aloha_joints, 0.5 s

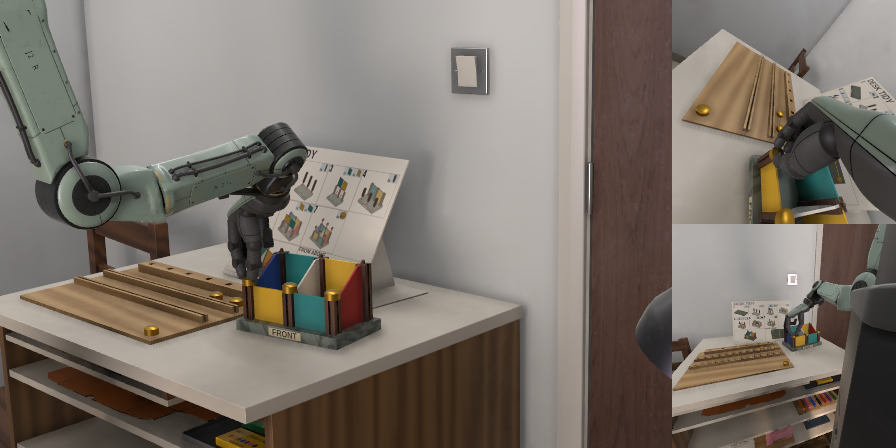R joints -31 10 90 39 -90 -75, 402 354 108, -1 4 -100, -34 94 5, 8, tips 20 43 148, 30 69 149, 8 71 150, -14 49 77. Torso joints 811. Base. Camera 451 -1491 581, 6 98 -21, 100 -6 -4
[-0.549, 0.174, 1.566, 0.673, -1.569, -1.309, 0.07, 0.020, 0.043, 0.148, 0.030, 0.069, 0.149, 0.008, 0.071, 0.150, -0.014, 0.049, 0.077, 0.811, 0.000, 0.000, 0.000]

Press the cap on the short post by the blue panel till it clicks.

[-0.550, 0.183, 1.479, 0.673, -1.511, -1.354, 0.00, 0.020, 0.048, 0.147, 0.030, 0.066, 0.149, 0.007, 0.066, 0.148, -0.014, 0.050, 0.073, 0.810, 0.000, 0.000, 0.000]
